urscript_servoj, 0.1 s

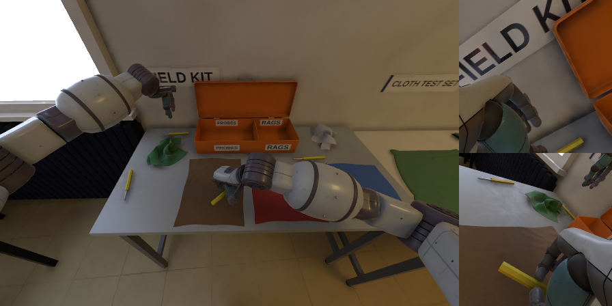R joints 69 41 -68 127 38 -70 36, 545 16 874, -1 0 -100, 73 68 0, 2, tips 24 41 133, 27 72 135, 9 55 81. L joints 93 44 -67 80 47 -63 43, 937 301 1002, 10 1 -100, -99 -9 -10, 32, tips 22 -32 153, 29 -84 155, 6 -84 154. Torso joints 481. Base. Head 0 45. Camera 197 0 1446, 71 0 -71, 0 -100 0
servoj([1.2001, 0.7075, -1.1881, 2.2155, 0.6629, -1.2293, 0.6207]) # right
rq_move(250) # right
set_thumb([0.024, 0.041, 0.133]) # right
set_index([0.027, 0.072, 0.135]) # right
set_middle([0.009, 0.055, 0.081]) # right
servoj([1.6276, 0.7662, -1.1776, 1.4001, 0.8221, -1.0973, 0.7529]) # left
rq_move(186) # left
set_thumb([0.022, -0.032, 0.153]) # left
set_index([0.029, -0.084, 0.155]) # left
set_middle([0.006, -0.084, 0.154]) # left
set_torso([0.481])
set_base([0.000, 0.000, 0.0000])
set_head([0.0012, 0.7864])

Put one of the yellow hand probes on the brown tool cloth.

servoj([1.1863, 0.6596, -1.1953, 2.2261, 0.5602, -1.3214, 0.7604]) # right
rq_move(255) # right
set_thumb([0.025, 0.044, 0.131]) # right
set_index([0.028, 0.069, 0.134]) # right
set_middle([0.006, -0.084, 0.155]) # left
set_base([0.000, 0.000, -0.0001])
